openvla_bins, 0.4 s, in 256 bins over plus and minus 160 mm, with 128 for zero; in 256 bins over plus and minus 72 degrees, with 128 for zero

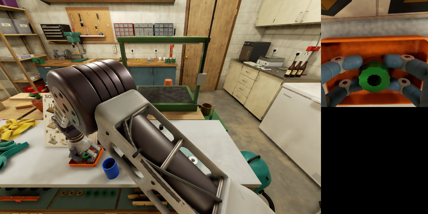R -376 265 604, 0 84 54, 100 2 -2, 26, tips 18 -23 130, 18 20 130, -18 19 130, -18 -20 130. Camera 551, 0 -84 -54

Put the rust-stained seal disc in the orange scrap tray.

128 129 129 128 128 128 47 128 127 129 128 131 130 128 130 129 128 125 129
